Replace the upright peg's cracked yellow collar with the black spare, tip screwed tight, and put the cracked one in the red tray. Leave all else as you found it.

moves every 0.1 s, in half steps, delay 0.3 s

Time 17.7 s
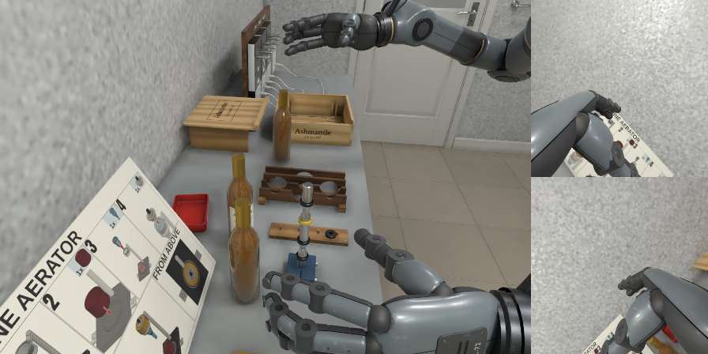C533 R522540427438512423422503563096t517487622i529606624m506607625r482607621e649564479 L515564311436512576577505564096t517513622i529394624m506393625r482393621e647587269

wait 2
Lr501511502
Lr504542495
Lr505563468
Lr504551450
Lr501523457
hold
Lr500501493
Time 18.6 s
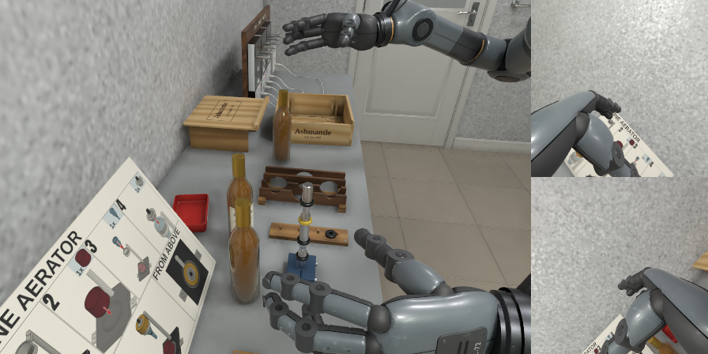C533 R522540427438512423423503563096t517487622i529606624m506607625r482607621e649564479 L515564311436512576577505564096t517513622i529394624m506393625r487450603e647587269

Lr500500495
Rm500498500 Lr500499496
Rm500481499r501490501
Rm500456486r504458495
Ri500499500m500445464r505437468
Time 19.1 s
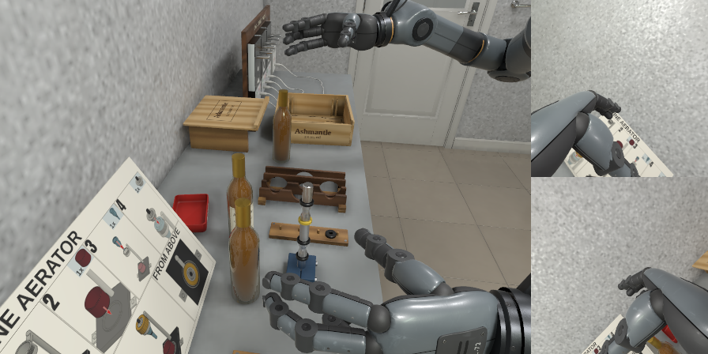C533 R522540427438512423423503563096t517487622i529606624m506607625r482607621e649564479 L515564311436512576577505564096t517513622i529394624m506393625r487461568e647587269

Rm500459458r504449449
Rm500482469r501477454
hold
Rm500498494
Ri500499501m500500496r500500498 Lt500499500
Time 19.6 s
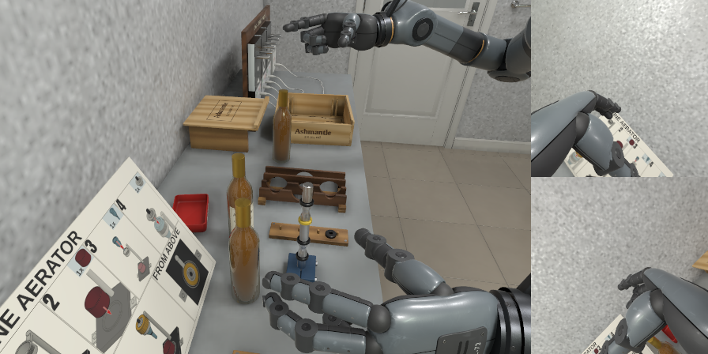C533 R522540427438512423423503563071t517487622i529605624m506546586r487540581e649564479 L515564311436512576577505564096t517513622i529394624m506393625r487460567e647587269

R496504501503502497500t500506502i499489502 L501502508497502499500t500494502i499506501m500506500
R489508504505504492500t500511502i498484500 L501504519495506498500t500489502i499511501m500512500
R474518512513508483500t500512501i499487498 L500508540491514493500t500486502i499512501m500512500
R460530519522514473500t500511499i499490492 L501512566485522488500t500489500i499512500m500512500
R453536528527520464500t500510494i499489486 L502516587481528488500t500491499i499512500m500512500
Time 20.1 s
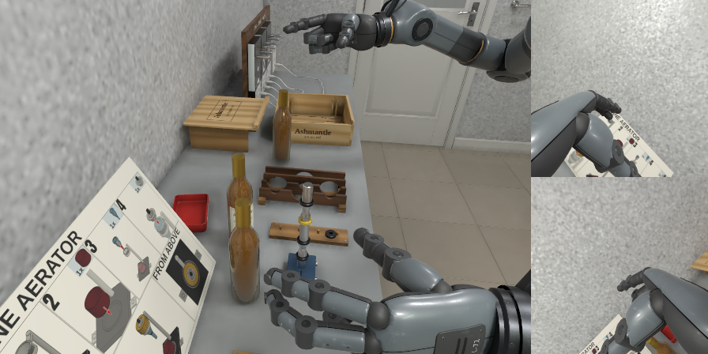C533 R521541427437514424423503564064t517490623i528598625m506544576r487540567e648564479 L515564312437513576577505563096t517510623i529398625m506397625r487460567e646587268

R454536536532522459500t500512487i499490487 L503520597476532486500t500492499i499511500m500512500e420454440
R463532543535524455500t500512485i500497493 L507520602473534484500t500489500i499511500m500512500e403442440
R472528546535524455500t500508494i500499499m500500499r500501499 L514522601471538485500t500488500i499512500m500512500
R481520547533524456500t500510501i499489496m500500497r500500498 L518522600467540486500t500489500i500505500m500507500
R490512548535524455500t500500499i500499500m500500499r500500499 L521522599464542488500t500492500i500505500m500505500
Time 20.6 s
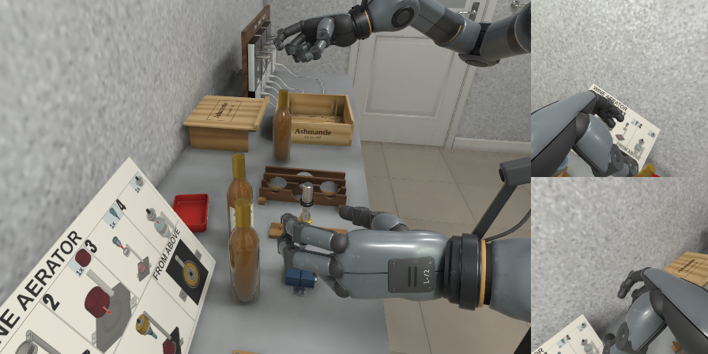C533 R510551435436550442436508577033t517511615i527577610m506544575r487540567e632556486 L516569334459534585591505542059t517492623i527418625m506417625r487460567e633579256

R496508548534522458500t501507495i500493497m500500499r500500499e434426501 L524522600460548489500t500498499i500504499m500503499
R502506546529520462500t500497496i500505501m500500502r500500501e442458493 L528524600454554491500t501485497i499512498m500510497r500500498
R503512533520514473500e461478493 L526522595450558497500t500501500i500501500m500501500r500501500
R502522516510506488500m500500501e484498497 L523516585447560500500t501489498i500505499m500505499r500500499
R502520506i500502500e497502499 L515510575444562505500t499505502i500495501m500496502r500500501
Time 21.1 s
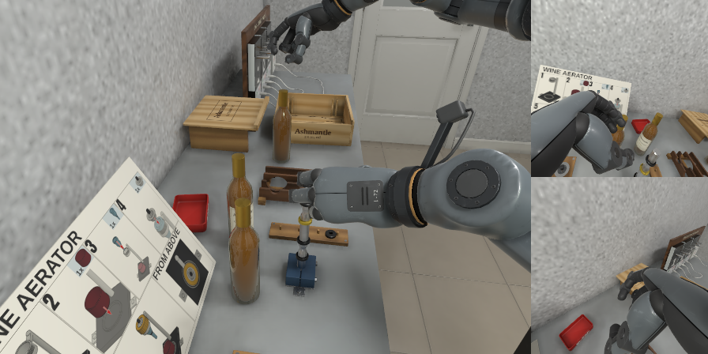C533 R508557450455586477458503591021t518520608i526571608m506544574r487540566e612533490 L523577362498564577600502501035t517479623i526429624m506428624r487460567e601563249

Rt500499500i500501500e503504501 L508506567447562511500t499504501
L492496558449562517500
R501502497 L478492551450562520500m500499500
L467496544455556523500
L464508536461550523500
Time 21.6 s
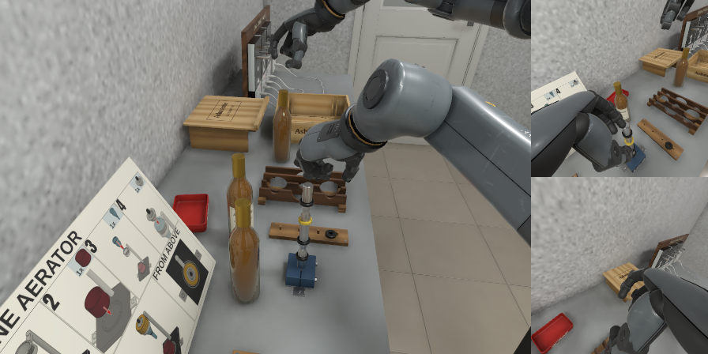C533 R508560454462591485462500593028t517516608i527577609m506544575r487540567e607530490 L528583381525593527585493448031t517477624i526429625m506429625r487460567e568543265

L473518525476534515500
L488526509490514508500
L499522498
hold
hold
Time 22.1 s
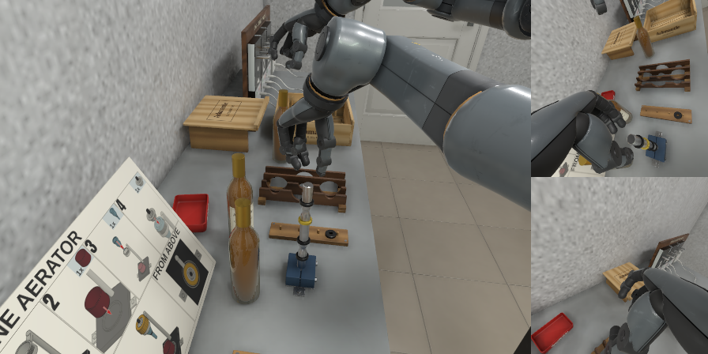C533 R508561454462591485462500593028t517516608i527577609m506544575r487540567e607531490 L520585390511598486558482420033t517478624i526429625m506428625r487460567e554531289

hold
hold
hold
L500502500500516500500
L500504500500536500500
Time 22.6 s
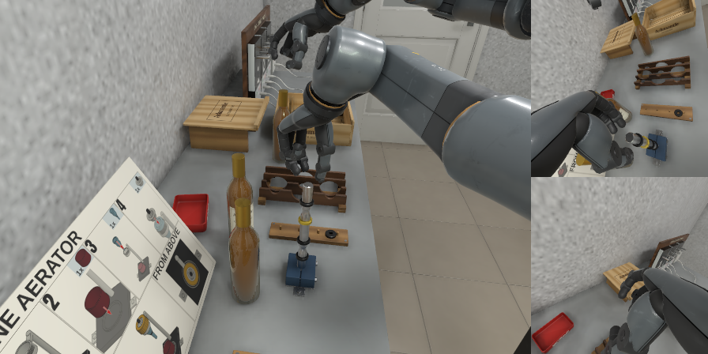C533 R508561453462591485462500593028t517516608i527577609m506544575r487540567e607531490 L520587389510598486558483420033t517478624i526429625m506428625r487460567e554533289

L501506502500556500500
L499508503500574500500
L499510504500590500500
L501512504499602498500
L503512501499606498500
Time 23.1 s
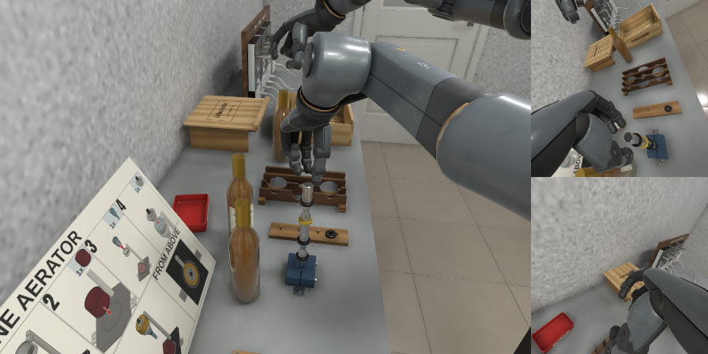C533 R508561453462591485462500593028t517516608i527577609m506544575r487540567e607531490 L520588389505598483529482406033t517478624i526429625m506428625r487460567e554533290

L504512501500608500500
L504512501500608500500
L504512499500608500500
L503510497500608500500e502494576
L501508497500606500500e504484575
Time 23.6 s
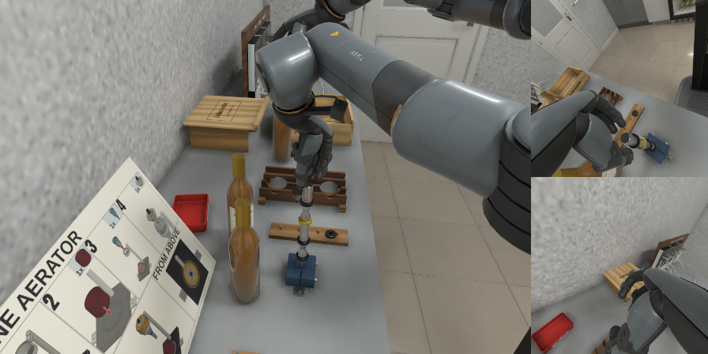C533 R508561453462591485462500593028t517516608i527577609m506544575r487540567e607531490 L520592390489598486438482423033t517478624i526429625m506428625r487460567e552535302

L499508498500606500500e508484574
L499510496499606503500e508474561
L497510497499608503500e509460552
L497508497498606501500e508470540
L497508499500598500500e505482519
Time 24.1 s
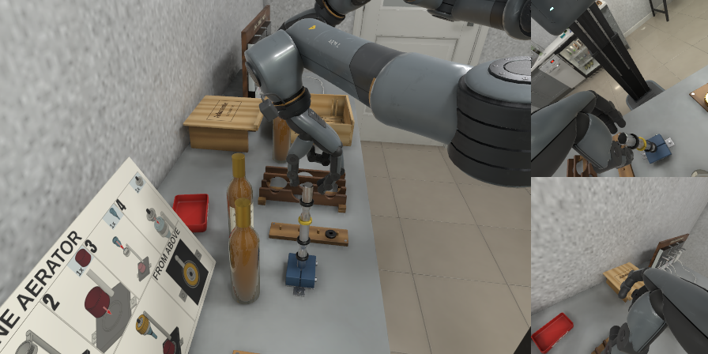C533 R508560453462591485462500593028t517516608i527577609m506544575r487540567e607531490 L520595390484599503402483512033t517478624i526429625m506428625r487460567e553534323

L497508499500586500500
L497506499500568500500
L499504498500548500500
L499502498501524502500
hold
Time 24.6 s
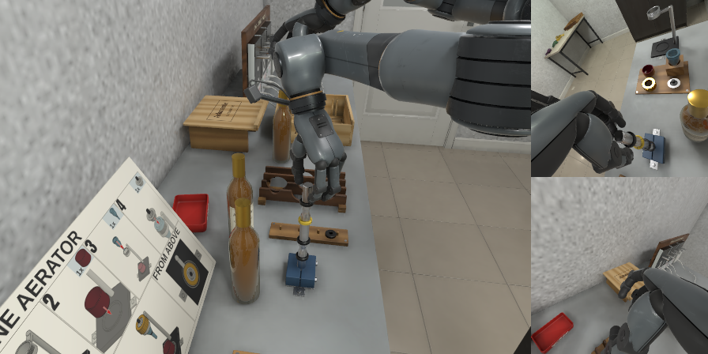C533 R508561453462591485462500593028t517516608i527577609m506544575r487540567e607531490 L520597390492599515450483585033t517478624i526429625m506428625r487460567e554527331

L500500500500500500500
hold
Lt500497500i500503500m500503500
Lt500494500i499505500m500505500
L500500500500498500500i499505500m500505500
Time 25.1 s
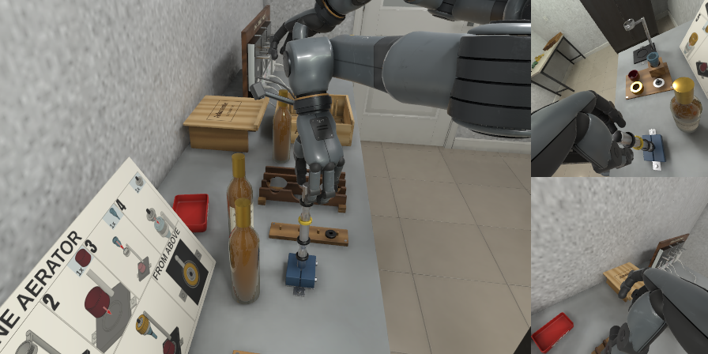C533 R508561453462591485462500593028t517516608i527577609m506544575r487540567e607531490 L520598390494598516464483592033t517478624i526429625m506428625r487460567e554527330

Lt500495500i499506500m500505500
L500500500500496500500t500496500i499506500m500505500
Lt500496500i499506500m500505500
L502500499500496500500t500496500i499506500m500505500
L502500499500494500500t500496500i500501499m500505500
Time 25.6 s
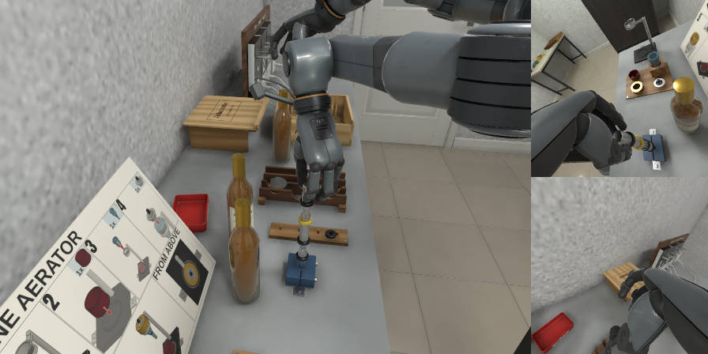C533 R508561453462591485462500593028t517516608i527577609m506544575r487540567e607531490 L519598390494598516463483591020t517472624i525435625m506435625r487460567e554527330

L501500502500490500500t500501500i500500499m500506500
L501500502500484500500t501494498i500506498m500502498
L501500502500478500500t502486495i499511497m500505496r500500497
L501500502500468500500t503478492i499514496m500509495
L500498500500456500500t502483495i499512497m500507497r500500497
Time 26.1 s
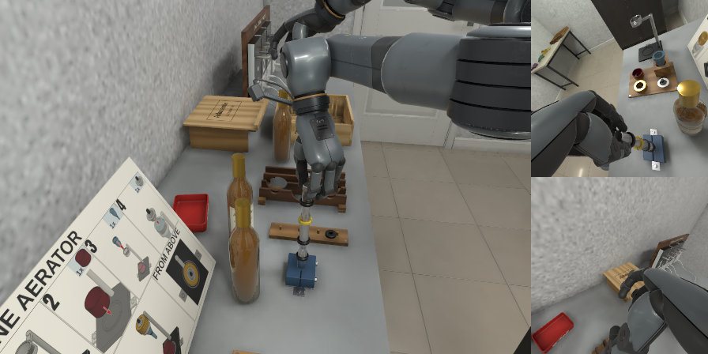C533 R508561453462591485462500593028t517516608i527577609m506544575r487540567e607531490 L520598390493599516457483588014t517469624i525438625m506440626r487460567e554528330

L503498501500440500500r500500497e501502497
L503500501501424502500t503483494m500508496r500500497
L503500501501408502500t504484495m500507497r500500497
L501500502502396499500r500500497e491504463
L501500502502390499500i499510496
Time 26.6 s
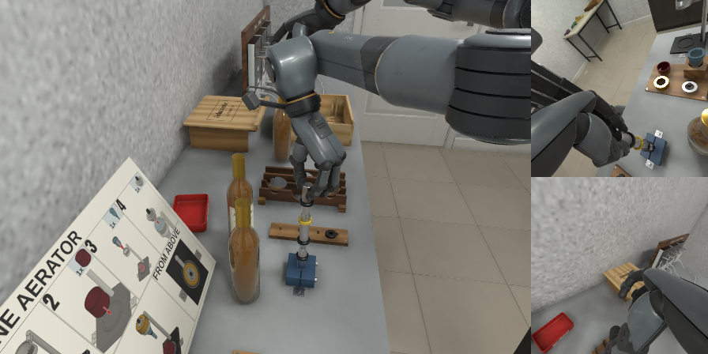C533 R508561453462591485462500593028t517516608i527577609m506544575r487540567e607531490 L520598390487599511423483562011t515468623i525440625m506440624r487460562e555529331

L501500502501390502500t504482494i499511496m500507497r500499498
L499500503501390502500t504479493i499512496m500508497r500499498e489496423
L499500503500390500500t504477491i499513495m500509496
L499500503500390500500t504476491i499514495r500499499e498484420
L498500501501390502500
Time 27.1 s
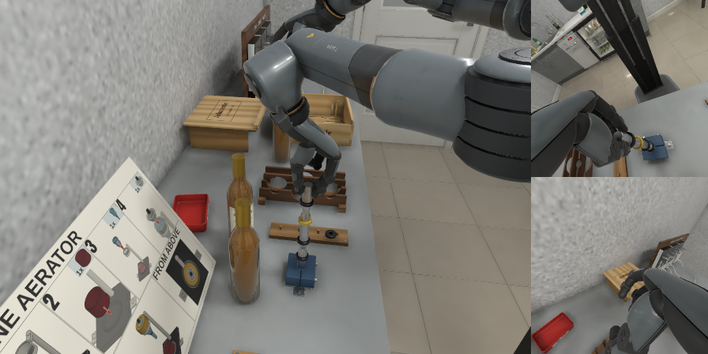C533 R508561453462591485462500593028t517516608i527577609m506544575r487540567e607531490 L520598390483598494407482468011t516468623i525440625m506441624r487459558e552531319

L498500501501394502500r500499499
L498500501501400502500e504460454
L498500501501406502500
L496500501500410500500
L498500501500412500500
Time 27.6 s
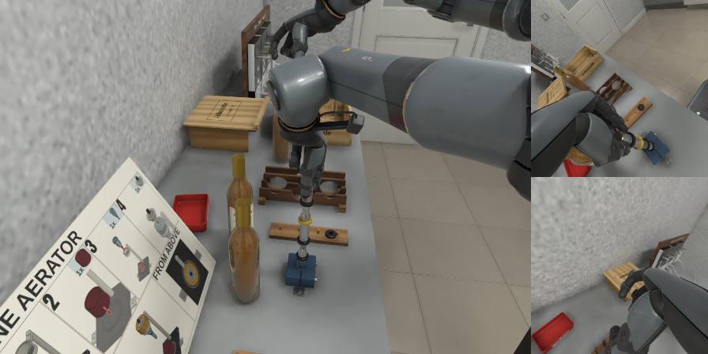C533 R508561453462591485462500593028t517516608i527577609m506544575r487540567e607531490 L520597390496598483479482404011t516468623i525440625m506441624r486458557e552526299

L498500501500410500500
L498500501500406500500
L498500501500400500500
L498500501500392500500
L497500499500388500500
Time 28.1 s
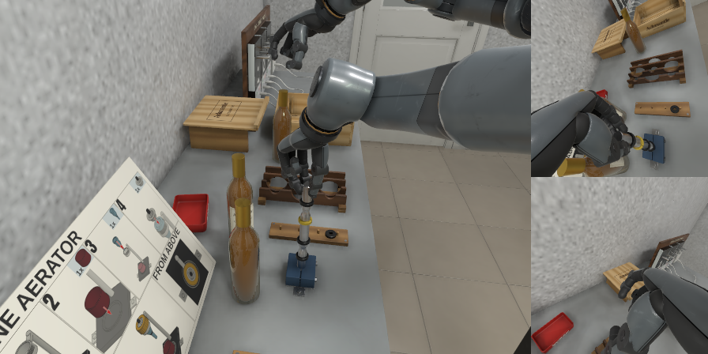C533 R508561453462591485462500593028t517516608i527577609m506544575r487540567e607530490 L520597390511598486559482422011t516468623i525440625m506441624r486458556e553518294

Re500502500 L498500501500388500500e494512553
L500498500498388501500
L500498500497388499500
L500500500499388498500e501522568
L500498500500390500500
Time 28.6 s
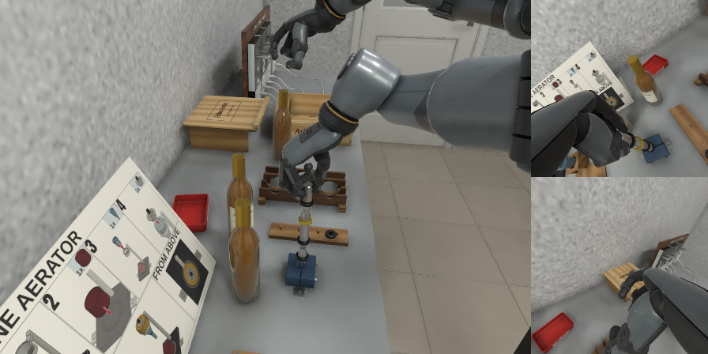C533 R508561453462591485462500593028t517516608i527577609m506544575r487540567e607531490 L520597390517598503598483510011t516468623i525440625m506441624r486458556e551522302

L502498499500396500500
L502500499499408498500e508502550
L500500500499428498500t506476491m500510495e505474549
L501498502499448498500e506472534
L501498502501470497500
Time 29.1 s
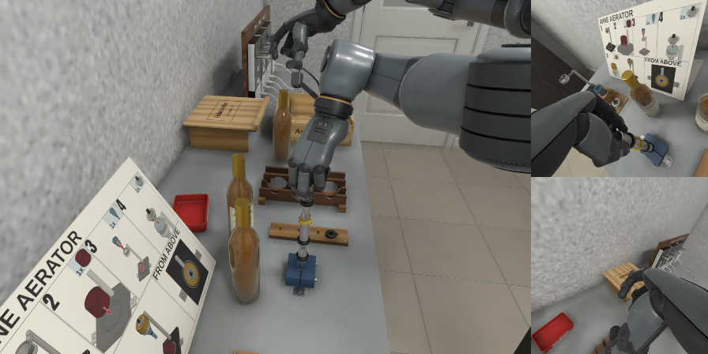C533 R508561453462591485462500593028t517516608i527577609m506544575r487540567e607530490 L520597390507598516543483588011t515468623i525440625m506441624r486458556e552529318

L501498502501488497500
hold
hold
L500500500500500500500
hold
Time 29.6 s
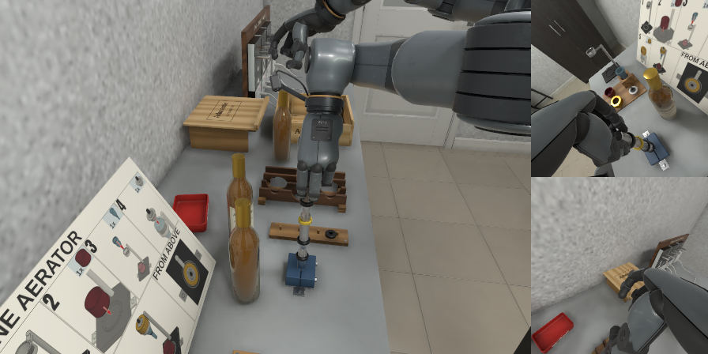C533 R508560453462591485462500593028t517516608i527577609m506544575r487540567e607531490 L520597390502599517511483598011t516467623i525440625m506441624r486458556e553525325

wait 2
Lt506477491m500509496
L499500503501502497500t503489497i499507498m500504498
L499498503501506497500t499500500i500499500m500499500
L499498503499516498500t500501500
L498500501499530498500t500502500i500499500m500498500
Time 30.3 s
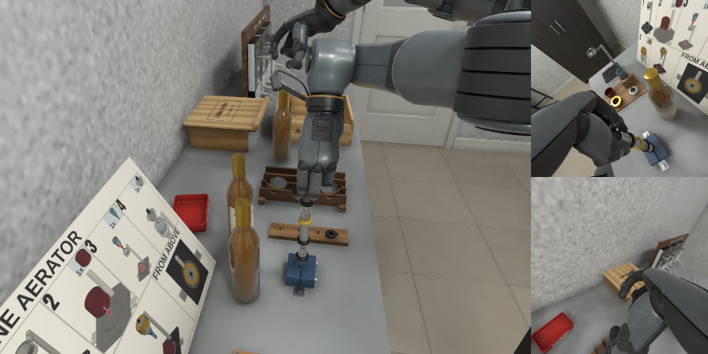C533 R508561453462591485462500593028t517516608i527577609m506544575r487540567e607531490 L520597390501599517511483598011t516467623i525440625m506441624r486458556e553525325

L498500501502554499500t500502500i500499500m500498500
L499500503502574499500t500503500i500497500m500497500
L499500503500592500500t500508500i501491499m500491500r500501504e494474455
L499500503500604500500t501508500i501491499m500489499r500501505
L501500502500608500500m500492500r500500506
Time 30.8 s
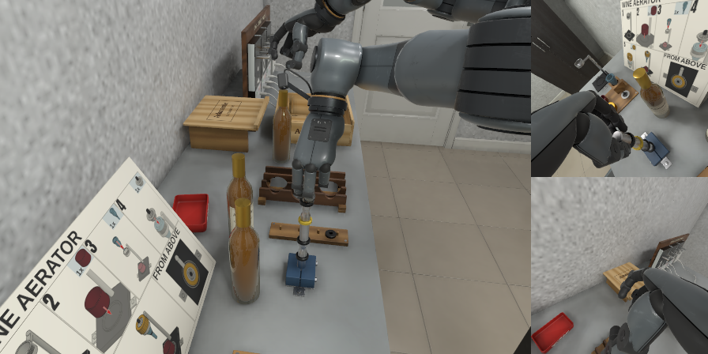C533 R508561453462591485462500593028t517516608i527577609m506544575r487540567e607531490 L519597390506598516535483592016t516470624i525438626m506438625r486458556e552523322

L501500502500608500500m500498500r500501506e500478441
L501500502500608500500
L502500499499608498500r500501503e505486443
L502502499499608498500
L501500502502606499500r500500501e506488459
